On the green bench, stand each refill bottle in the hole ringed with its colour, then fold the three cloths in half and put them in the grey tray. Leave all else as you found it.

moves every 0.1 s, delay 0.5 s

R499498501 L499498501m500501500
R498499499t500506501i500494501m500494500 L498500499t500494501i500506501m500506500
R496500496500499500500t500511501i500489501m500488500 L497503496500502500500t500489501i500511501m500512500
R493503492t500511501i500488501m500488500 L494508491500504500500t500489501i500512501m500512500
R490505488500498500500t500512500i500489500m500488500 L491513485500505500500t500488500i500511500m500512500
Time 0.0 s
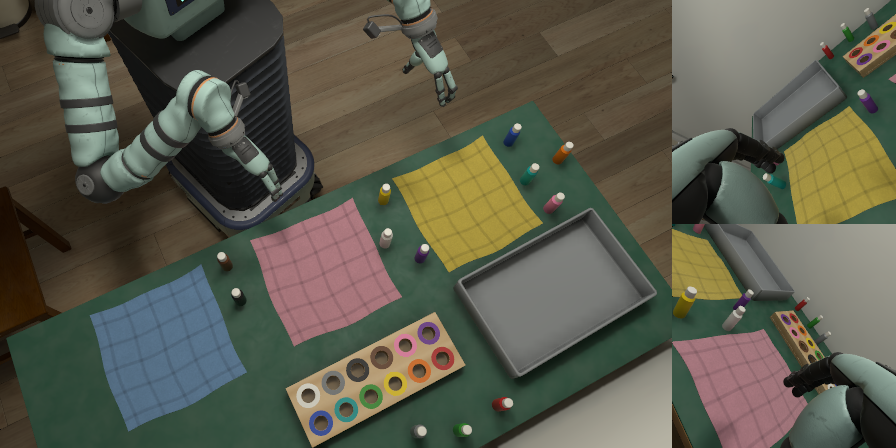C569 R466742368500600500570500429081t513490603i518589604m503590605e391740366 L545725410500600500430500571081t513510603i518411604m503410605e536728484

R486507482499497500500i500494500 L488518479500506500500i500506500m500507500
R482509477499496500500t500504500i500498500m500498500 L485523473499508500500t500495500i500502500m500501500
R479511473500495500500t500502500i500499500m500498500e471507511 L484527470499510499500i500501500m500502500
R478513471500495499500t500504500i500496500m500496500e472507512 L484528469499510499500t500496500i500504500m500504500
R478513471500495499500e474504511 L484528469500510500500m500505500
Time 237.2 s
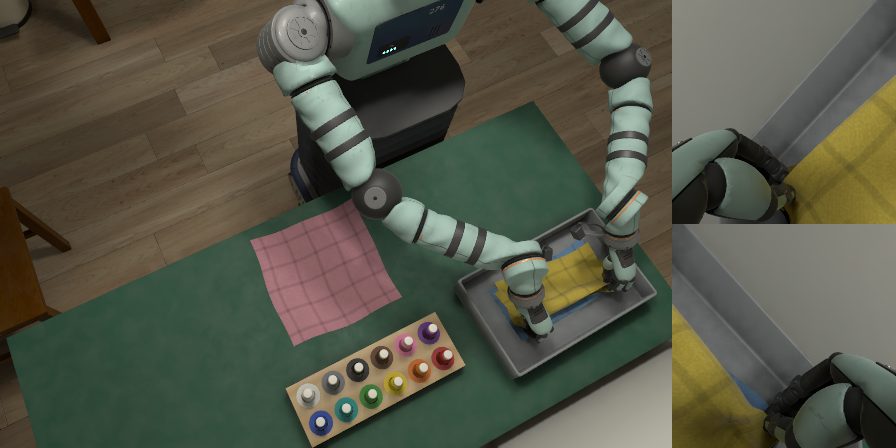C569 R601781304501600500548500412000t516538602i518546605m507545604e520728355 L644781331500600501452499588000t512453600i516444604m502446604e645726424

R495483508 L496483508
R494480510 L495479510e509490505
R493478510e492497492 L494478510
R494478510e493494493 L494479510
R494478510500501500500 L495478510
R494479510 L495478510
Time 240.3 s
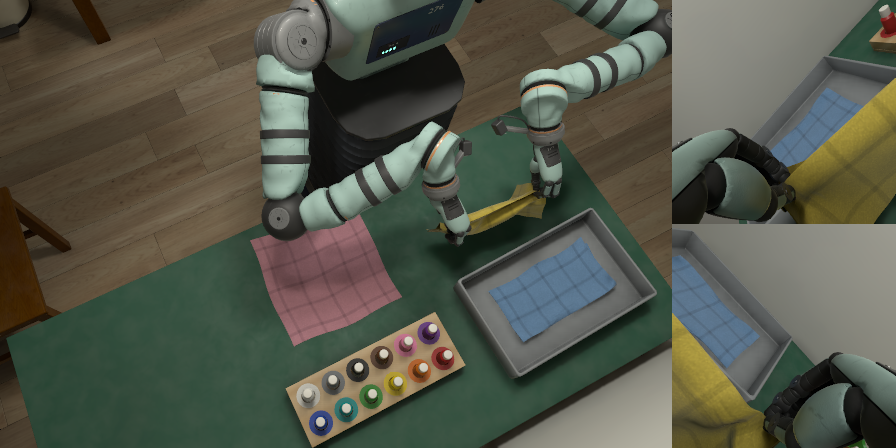C569 R557751345500600499545499411000t516538602i518546605m507545604e479735346 L601751371500600499455501589000t512453600i516444604m502446604e654711431

R493505511 L492505511501500500500e472583525
R496501506 L500502506e476561524
R499499503501500500500 L502501503e490523511
R500499501
L500499501
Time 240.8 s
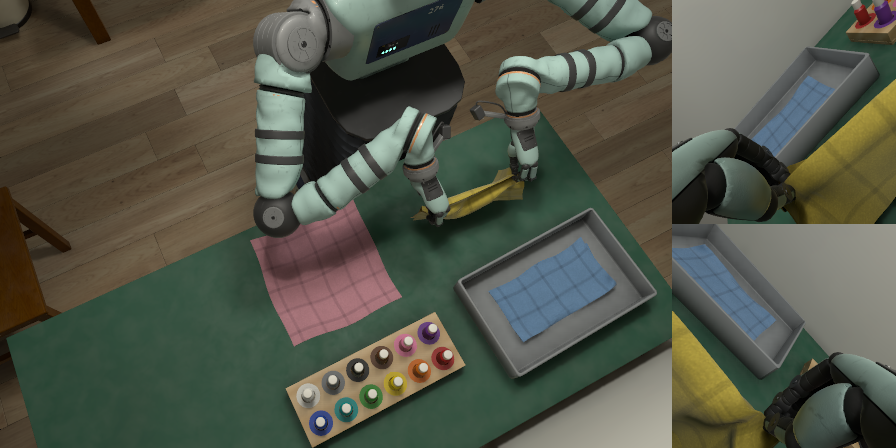C569 R550758358500600499545499411000t516538602i518546605m507545604e475740350 L594758383500600499455501589000t512453600i516444604m502446604e653717431

hold
L500498501
hold
hold
hold
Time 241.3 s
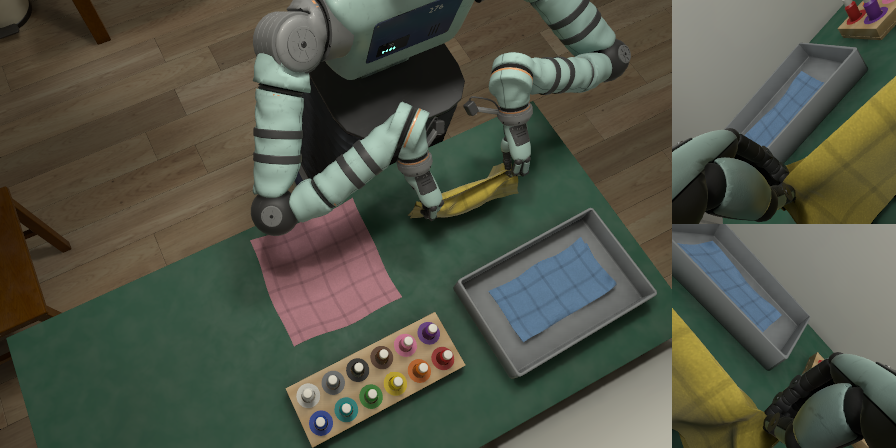C569 R548760361500600500545500411000t516538602i518546605m507545604e474741351 L592760386499600500455500589000t512453600i516444604m502446604e645740439

hold
hold
hold
hold
hold
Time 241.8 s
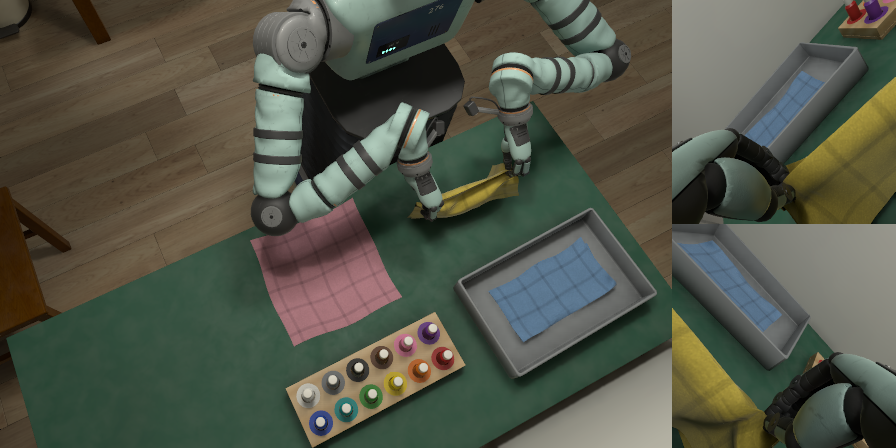C569 R548760361500600500545500411000t516538602i518546605m507545604e474741351 L592760386499600500455500589000t512453600i516444604m502446604e645740439

hold
hold
hold
hold
L499499501
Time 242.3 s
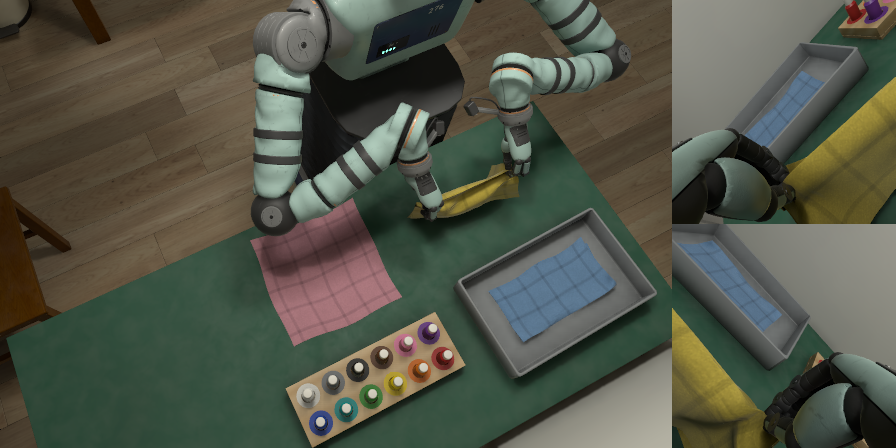C569 R548760361500600500545500411000t516538602i518546605m507545604e474741351 L592760386499600500455500589000t512453600i516444604m502446604e645740439

R499502502 L499502502
R498506504 L499506503500500499500
R497509505 L498509504
R497510505 L498510504
R499510503499500501500 L499510502
R500510501 L501510500
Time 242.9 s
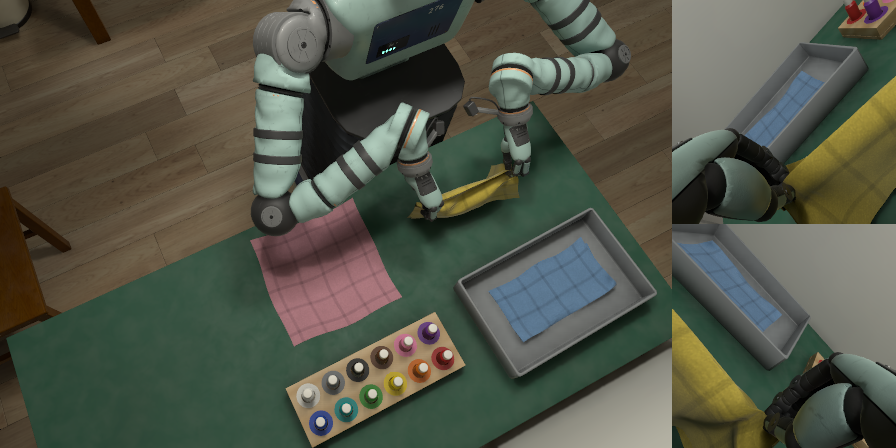C569 R548760361500600500545500411000t516538602i518546605m507545604e474741351 L592760386499600500455500589000t512453600i516444604m502446604e645740439

R501510498 L502510497
R502509495 L503508494499500499500
R503508493 L504507493
R504507492 L504507493
R504507492 L504507492
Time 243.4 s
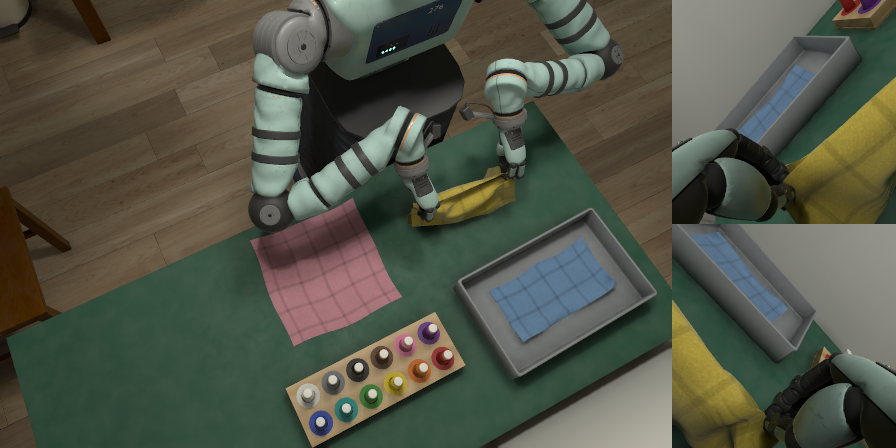C569 R547766362499600500545500411000t516538602i518546605m507545604e472745354 L592766387500600500455500589000t512453600i516444604m502446604e644744442

R503507492 L504507492
R503507492 L504506493
R503507492 L504506493
R503506492 L504507492
R504506492 L504507492
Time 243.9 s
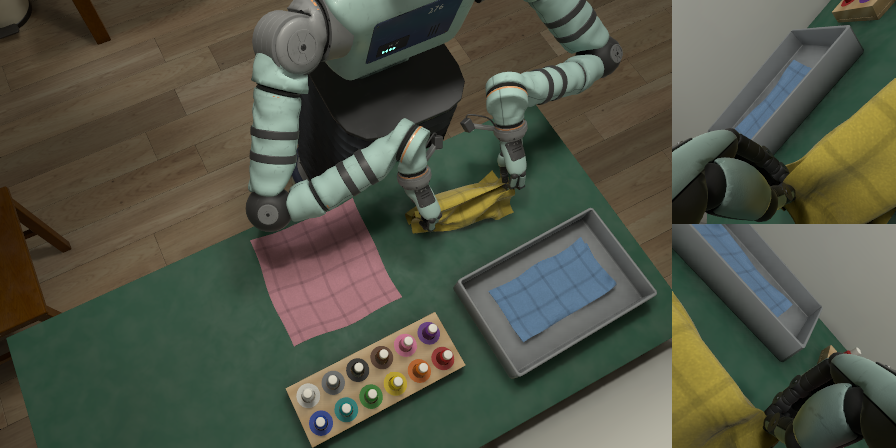C569 R549772359499600500545500411000t516538602i518546605m507545604e471745355 L594772383501600500455501589000t512453600i516444604m502446604e644745444

R504507492 L504506493
R504507492 L504506493
R504506492 L504506492
R504505492 L504506491
R503504491 L504505492
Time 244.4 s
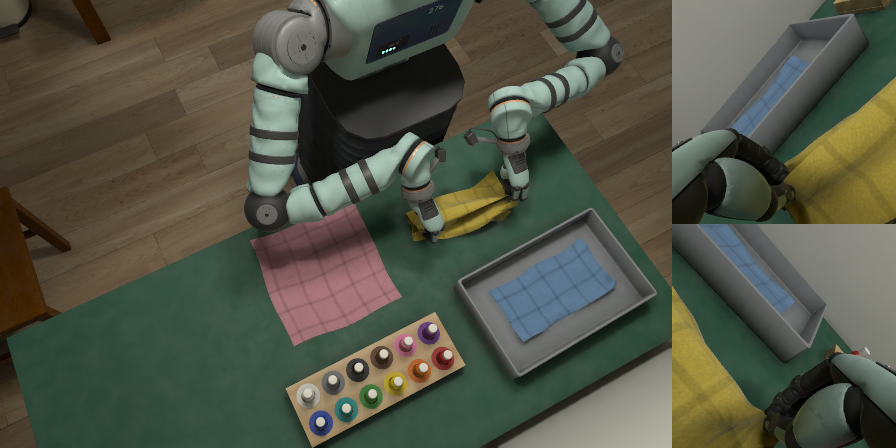C569 R552776354499600500545500411000t516538602i518546605m507545604e470745354 L596777378501600500455501589000t512453600i516444604m502446604e644744444

R503503492 L504503492
R504503492 L504502492
R504502492 L504502492
R504502492 L504502492
R504502492 L504501492
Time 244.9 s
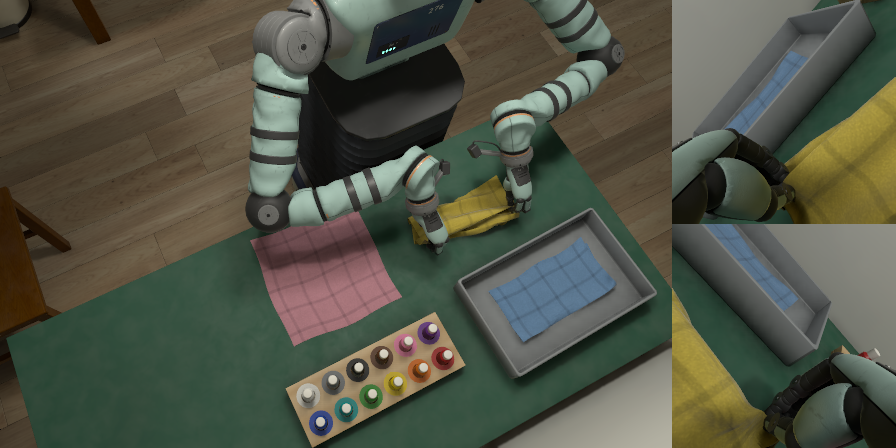C569 R554781349499600500545500411000t516538602i518546605m507545604e471745354 L599781373501600500455501589000t512453600i516444604m502446604e644744443

R503501492 L504501493
R503501493 L504501494
L502500497
hold
hold
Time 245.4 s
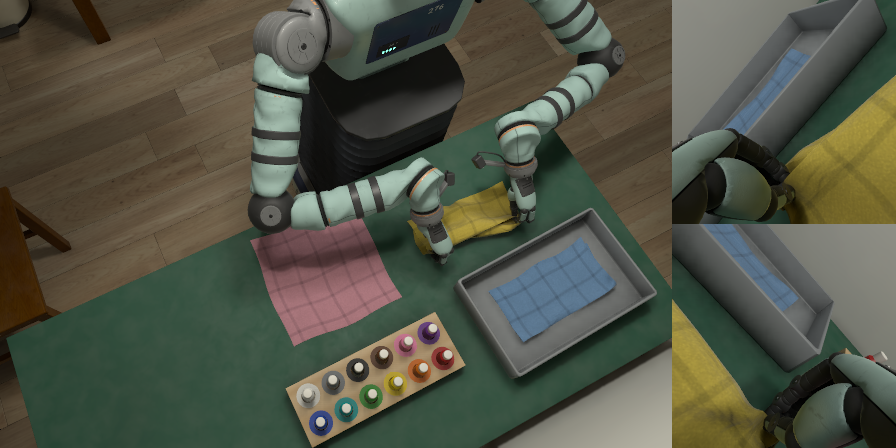C569 R557783344499600500545500411000t516538602i518546605m507545604e472744353 L601783368501600500455501589000t512453600i516444604m502446604e644743442

Ri497474485 Lt506476483i501521492m502509497
Rt501522488i498480490m497492495 Lt505481488i501517494m501507498
Rt498505498i499493497m497498499 Lt504483490i499515495m501506498
R500498500t497490503i499504500m498506501 Lt501491495i497513497m501505499
R500497500i500502500m500505501 L499497501t500507501i498507499m501503500
R499496501t498483503i499507499m500511501 L499496501t500521504i499501501m501499501
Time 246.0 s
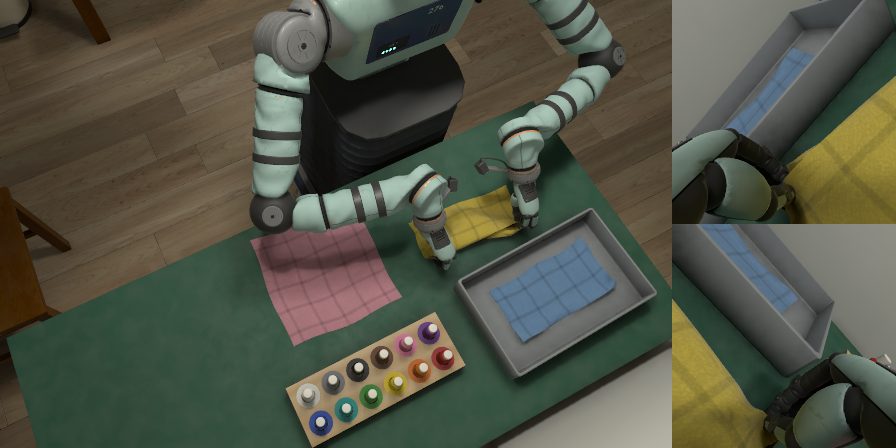C569 R558784342499600500545500411000t516538602i518546605m507545604e473743353 L602784366501600499455501589000t512453600i516444604m502446604e644743441

Rt499493501i500503500m500503500 Li499503501m500501501
R500497501t500493500i500507500m500506500 L500497501t500524502i499496500m500495501
R500497501t500496500i500505500m500504500 L500497501t500512501i500495500m500494501
R500497501 L500497500t500506500m500493500
R499497501 L499497500i500496500
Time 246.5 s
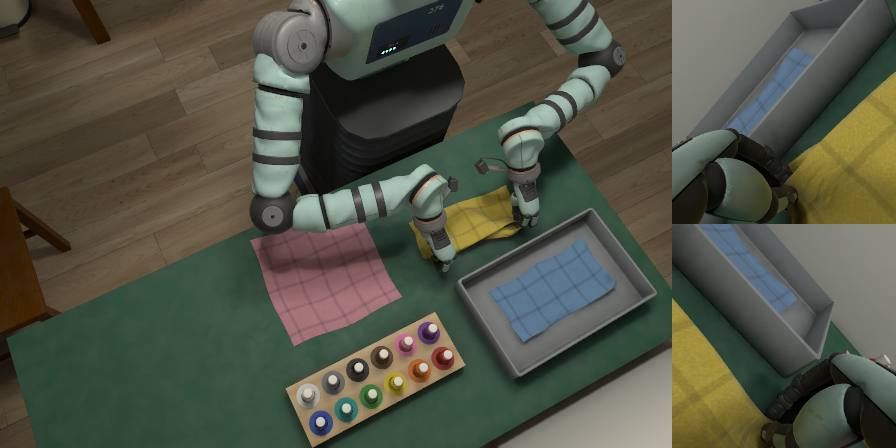C569 R558784342499600500545500411006t513531604i518549605m504549605e473743352 L602783366501600499455501589000t513457601i518446605m503448605e644743441

Rm500501500 L499497501
Lm501499500
hold
Li500501500m501501500
hold
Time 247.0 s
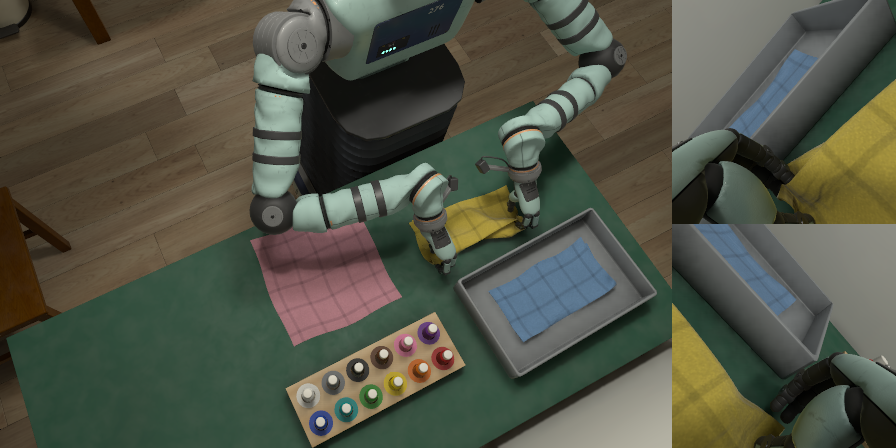C569 R558783342499600500545500411023t512522605i518557605m504557605e473743352 L602783366501600499455501589026t513480605i518442606m503441606e644742441

R500498501
R500495501 L500496501i500501500m500501500
R500491500 L500493501m499502500
R499486501e501493495 L499488501
R499482502e501492494 L499484501
R498481504e501494495 L499482503i500501500
R496483509 L499483506
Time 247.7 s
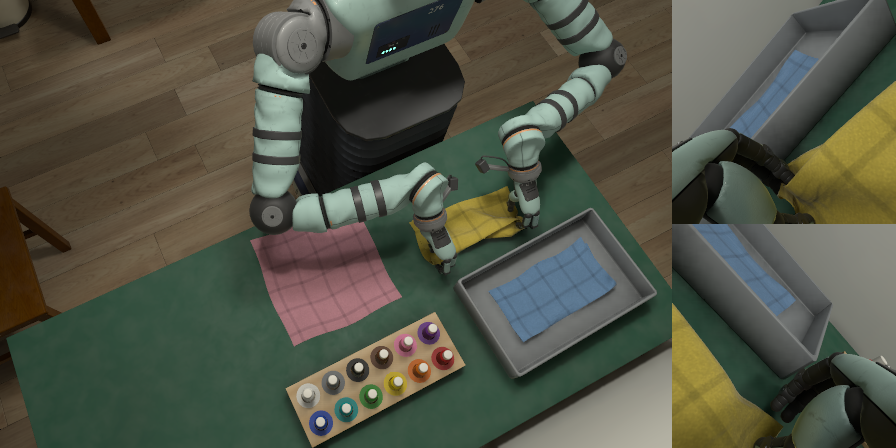C569 R558782342499600500545500411024t512521605i518557605m503558605e473743352 L602782366501600500455501589026t513480605i518441605m504441605e644742441

R494488513500500499500 L499487511501500501500
R492492516 L498491515t500499500
R491496518 L498494517e505496507
R492497519 L498496518
R492497519 L498497518
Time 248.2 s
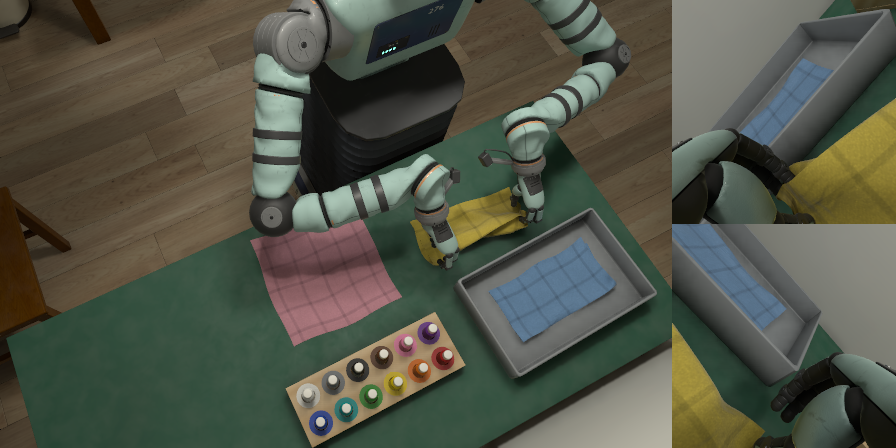C569 R557775343499600500545500411024t512521605i518557605m503558605e474740350 L602775367501600499455501589025t513480605i518442605m503443605e645740440

R492498518501500500500 L498498517
R493498514 L499498513
R494498511 L499498510
L499498506
L499498502500500501500
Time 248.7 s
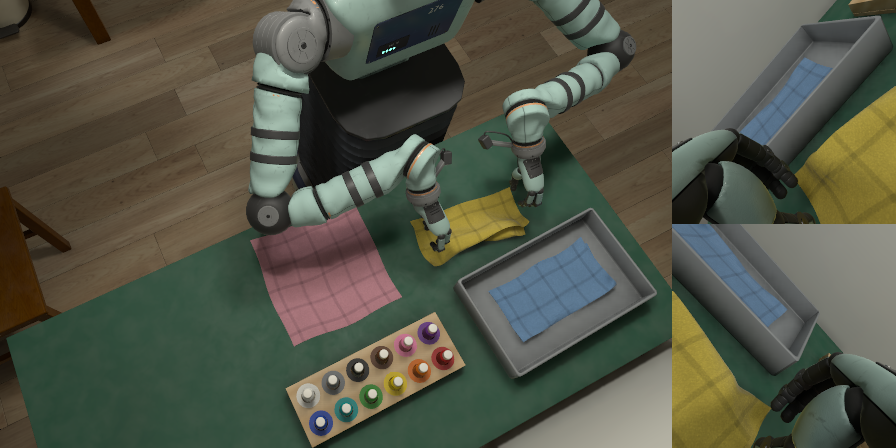C569 R553772352500600499545499411024t512521605i518557605m503558605e472742352 L602772375500600500455500589024t513479605i518443605m503443605e648739443

R500498501
hold
L499499501
R500502502500501500500 L499503500500501499500
R500507504500502500500 L498507499499503499500
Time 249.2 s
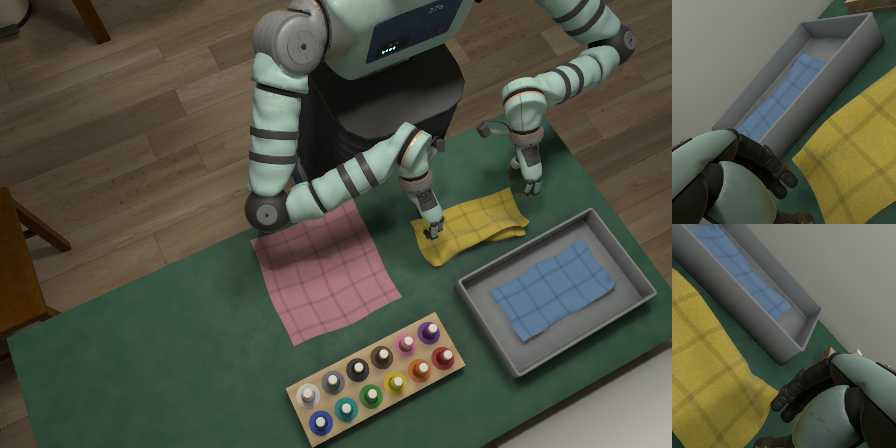C569 R550771357501600500545500411024t512521605i518557605m503558605e471744353 L601771380500600500455500589024t513479605i518443605m503443605e649739447

R501512506499504500500 L497511498498505499500
R502515507499505500500e506509506 L497515497497506499500
R502515507500504500500 L498516498498505499500
R502513506500503500500 L498514499498504499500
R501512504500502500500 L498511499
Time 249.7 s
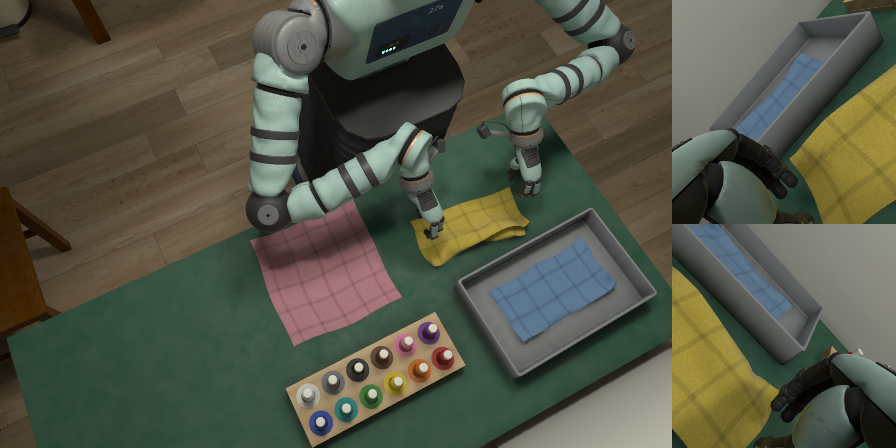C569 R551772358500600500544500410024t512521605i518557605m503558605e471744354 L601773380500600500456500590024t513479605i518443605m503443605e649739447

R500510502 L499509500
R499509501 L499509500
R499508501 L499508500
R499507501 L499507501
R499507501 L500507501
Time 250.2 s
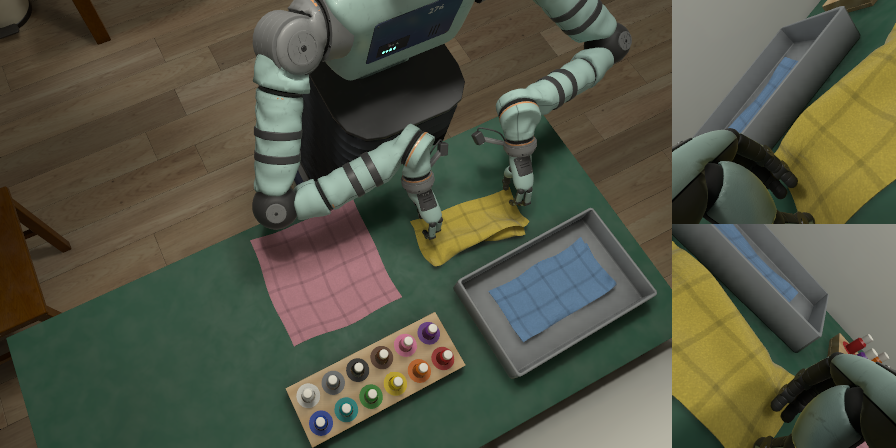C569 R552781361500600500538500407024t512521605i518557605m503558605e473749357 L600781378502600496464504593024t513479605i518443605m503443605e648742450

L500504501
R500502500
Lt500501500
R500502500 Lt500502500
Rt501502500m500499501 Lt500500501i500502500m500502500
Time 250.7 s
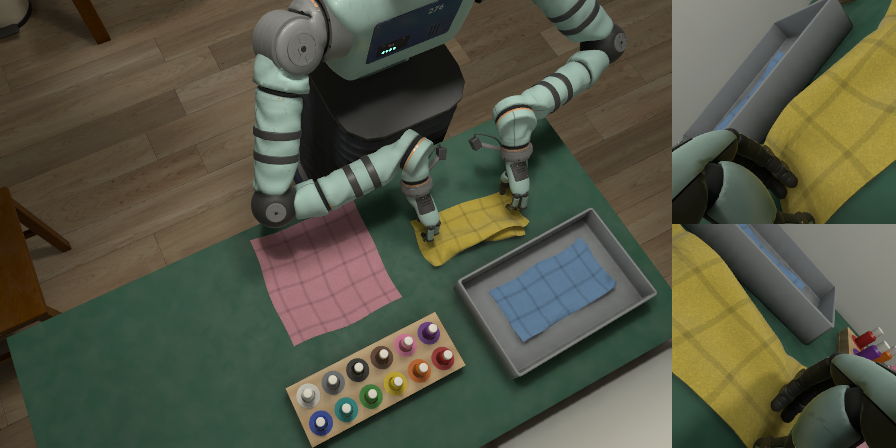C569 R552786361500600500537500407024t512521605i518557605m503558605e473750358 L600786378502600496464504593024t513479605i518443605m503443605e647744452

Rt500505500i500496500m500496500 Lt500497501i500505500m500505500
Li500505500m500505500
Rt500506500i500496500m500495500 Lt500495500i500505500m500506500
Rt501501499i500496500m500495500 Lt500494500i500505500m500506500
Ri500496500m500495500 Lt500499500i500505500m500506500
Ri500495500m500495500 Li500506500m500506500
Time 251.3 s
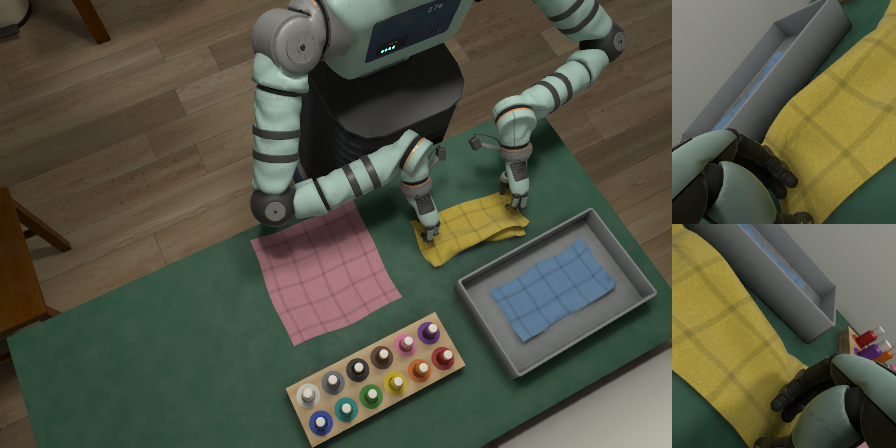C569 R552786361500600500537500407023t512521605i518557605m503557605e472750358 L600786378501600496464504593023t513478604i518443605m503443605e647744452

Ri500495500m500495500 Li500506500m500506500
Rt500501500i500495500m500497500 Li500506500m500506500
Ri500494500m500501500 Li500506499m500506500
Rt500501500 Li500506498m500506499
Rt501514497i500490496m500495498 Lt501484496i499508497m501506497
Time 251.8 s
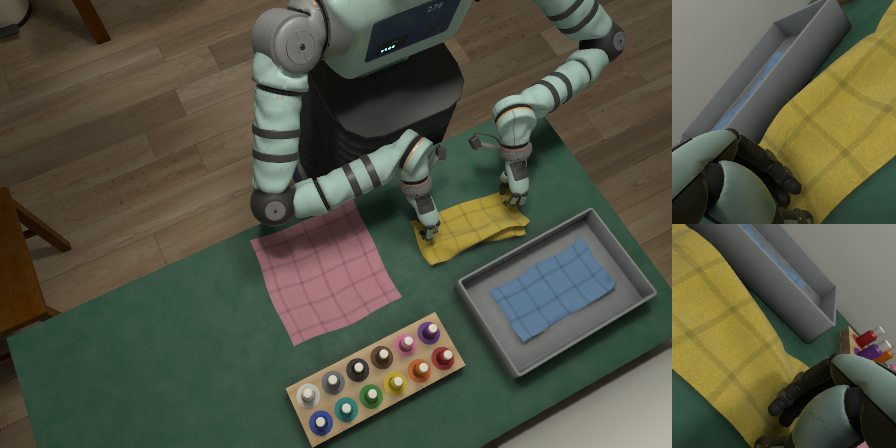C569 R552786361500600500537500407017t512522605i518552605m503552605e473750358 L599786379501600496464504593013t512476605i518451606m503452606e647744451

Rt503529489i499481490m500489496 Lt504468488i498516492m501510494
Rt505538480i498474484m501485493 Lt506457477i497522486m502513491
hold
Rt506524486i499481489m500492496 L501502499i497520486m501508495
Lt507468481i497520486m501509495
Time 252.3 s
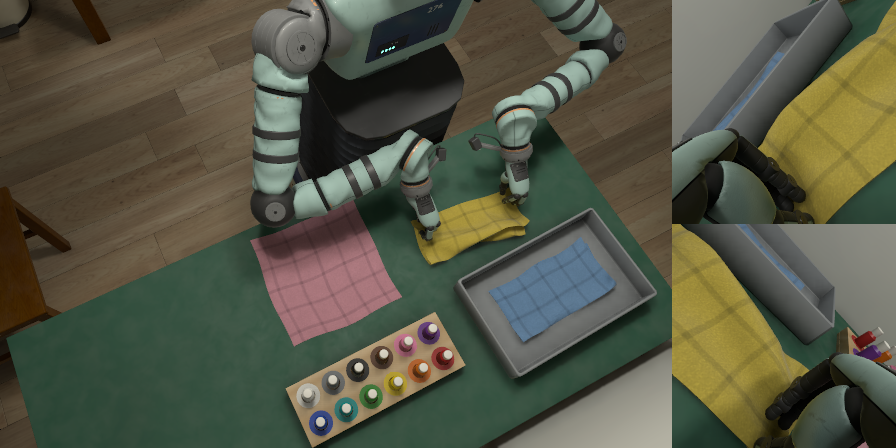C569 R552786361501600499537499407015t512521604i518548607m503550605e472750358 L600786378501600496464504593008t512479605i518460605m503458607e647743451

Rt502493505i501506504m498502503 Lt507469481m501510494
Rt503495505i501505504m500500503 Lt507469481m501511494
Rt503497504i501503502m500499502
Rt503502502i500499500m500497501
Rt503503501m500496500 Li496520486
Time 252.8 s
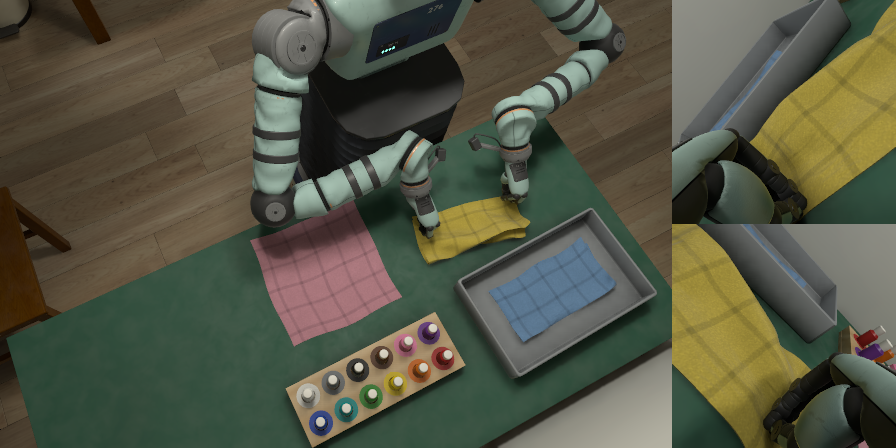C569 R552787361500600500537500407000t511538600i517537601m506542602e472750359 L600787378501600496464504593000t511465602i517466602m504464603e647744452

R500499500t503504500m500496500 L500499500t507468480
Rt503508498m500498499
Rt505521490i498488494m501493495
R499500501t507534480i497479488m501488493
Rt508537474i496475484m502486491
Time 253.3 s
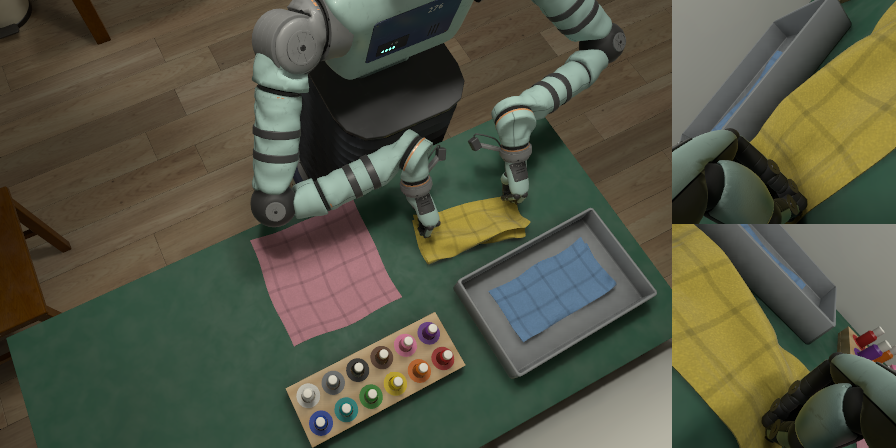C569 R552786361500600500537500407000t510536604i518540605m503542605e472750359 L600787378502600496464504593000t511464602i517466602m504465603e647744452

Rt507534476
Rt507533477
Ri497479486m502486492
Ri497479486
hold
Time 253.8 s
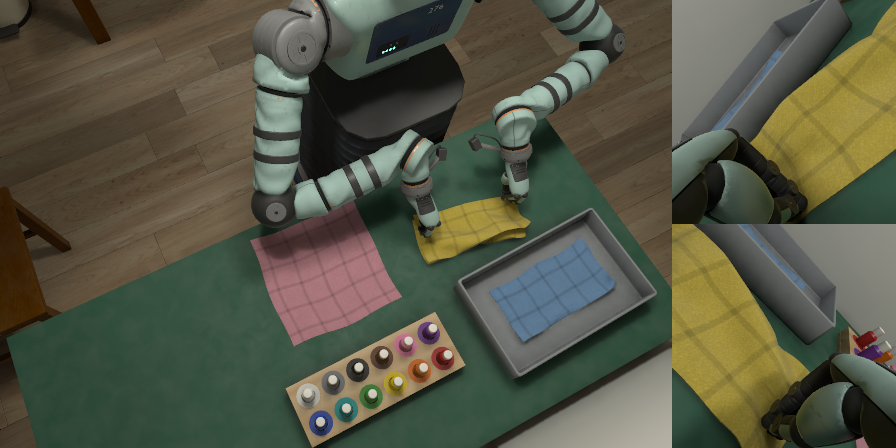C569 R552786361500600500537500407000t511541603i518538604m504541605e473750359 L600787378502600496464504593000t511464602i517466602m504465603e647744452

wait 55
L500496500501500501500
L500493499503501501500
L500493496
L500495495502500501500
L501498495
L501501495500500500500t505477488i498511493m500503496
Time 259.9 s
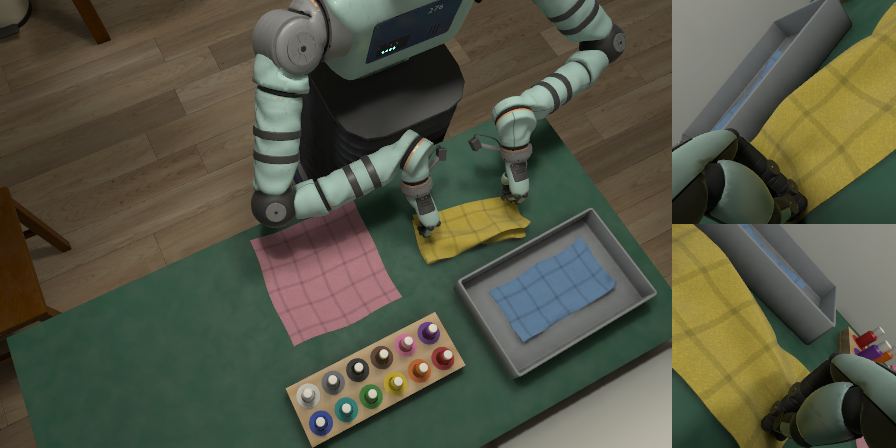C569 R552786361500600500537500407000t511543602i518537603m503540605e473750359 L600787378501600496464504593000t511464602i517466602m504465603e647744452

L500504497
L499505500t506472483i498515490m500506494
L498503503500499500500t505475485i498515491m498506496
L497501506500498500500t505474485i496519488m499512495
L496501508500497500500t507470480i496522485m500514493
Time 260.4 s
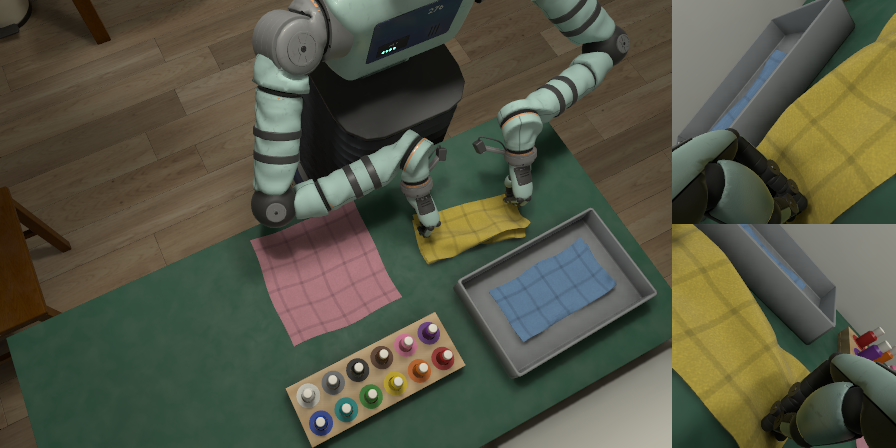C569 R552786361500600500537500407000t511543602i518537603m503540605e472750359 L601785376500600500464500593000t511464602i517466602m504465604e647742449

L495501510500496500500
L495502511500496500500
L496501510500497500500t507470480
L495501510501497500500
L495501510501496500500
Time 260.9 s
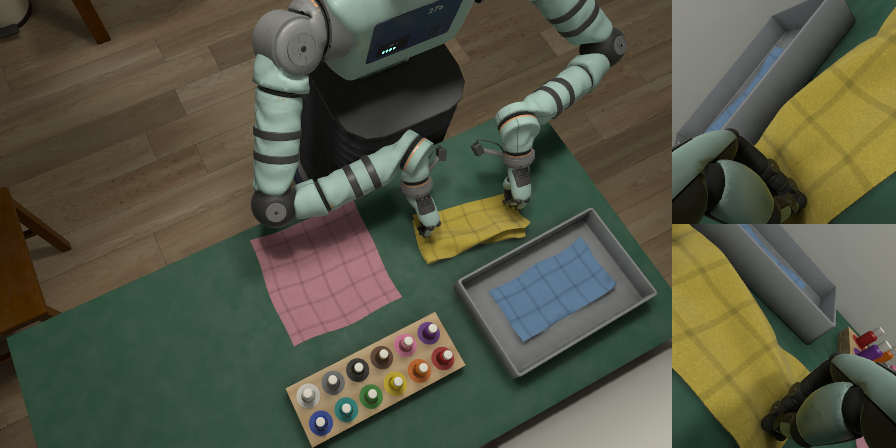C569 R552786361500600500537500407000t511543602i518537603m503540605e472750359 L600787376500600500463500593000t511462602i517465603m505462604e646744449

L495501510500496500500
L495501511500496501500
L495501511500497501500e497504504
L495501510500497500500e497504502
L496501509501497500500
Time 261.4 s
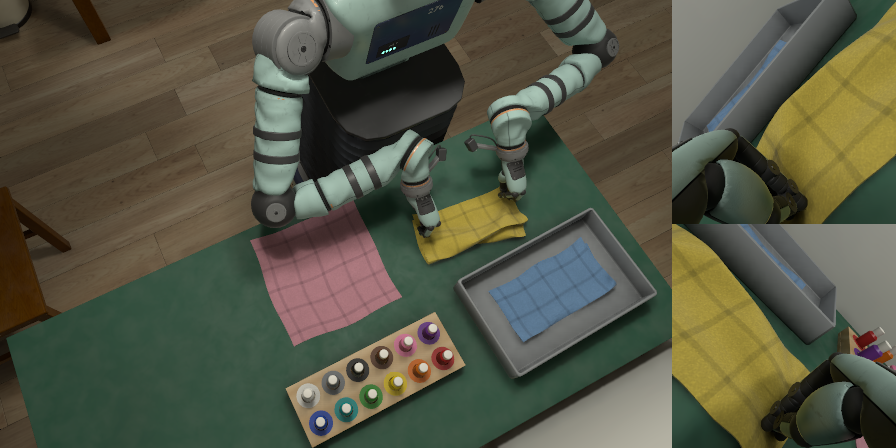C569 R552786361500600500537500407000t511543602i518537603m503540605e473750359 L598787381501600500457500590000t511462602i517466603m503463604e644747451

L496501509501497500500
hold
L498501503500499500500
hold
hold
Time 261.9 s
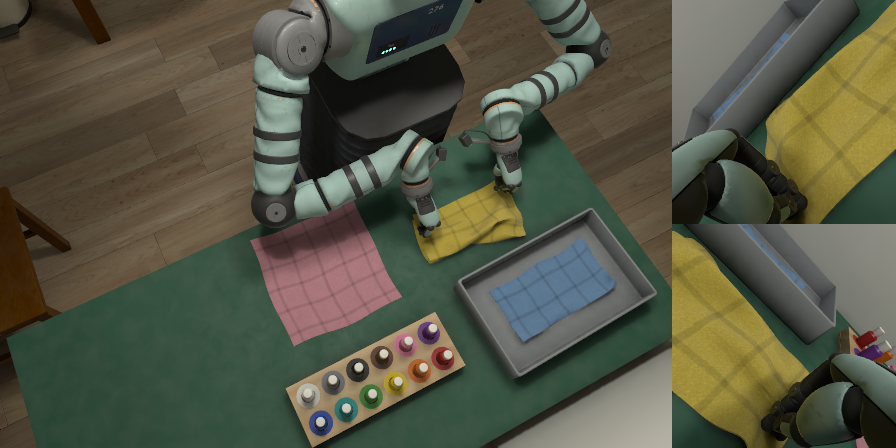C569 R552786361500600500537500407000t511543602i518537603m503540605e473751359 L596787385500600499451501587000t511462602i517466603m503463604e642750453

hold
hold
hold
hold
hold
hold
hold
hold
hold
hold
hold
hold
hold
hold
hold
hold
hold
hold
hold
hold
hold
Li496520486
hold
hold
hold
hold
hold
hold
hold
hold
hold
hold
hold
hold
Ri497479486
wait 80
R497500503 L498501503
R495501506500501500500 L498501504
R494501508500502500500 L498501505500501501500
R494501509500502500500 L498501506
R494501510500502500500 L498501506501502500500
